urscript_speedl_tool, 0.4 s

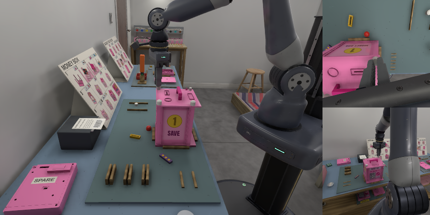R -4 240 723, 1 100 0, -29 1 96, 8. Base. Camera 443, 2 44 90, 100 -4 0

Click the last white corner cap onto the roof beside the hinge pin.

speedl(in_tool([0.030, 0.157, -0.005, -0.01, 0.00, -0.90]), a=5)
rq_move(183)
set_base([0.000, 0.000, 0.000])
